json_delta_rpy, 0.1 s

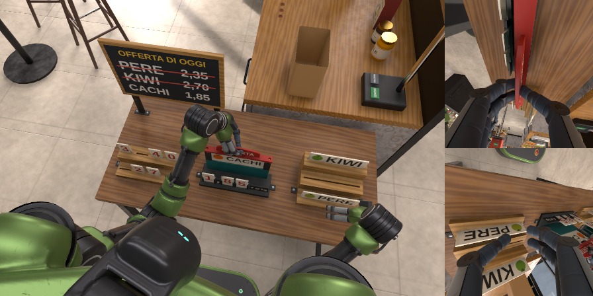R 399 -377 1006, 29 47 -83, -27 87 40, 26, tips 0 -22 145, 12 21 146, -12 21 146. L 537 -33 1062, -13 -42 -90, 99 -6 -11, 0, tips 0 8 144, 12 -9 146, -12 -8 147. Base. Camera 59 -91 1991, 45 10 -89, 19 -98 -2

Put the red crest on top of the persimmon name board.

{"right": {"grip": 0.21}, "left": {"position": {"x": -0.1, "y": -0.1, "z": -4.6}}}
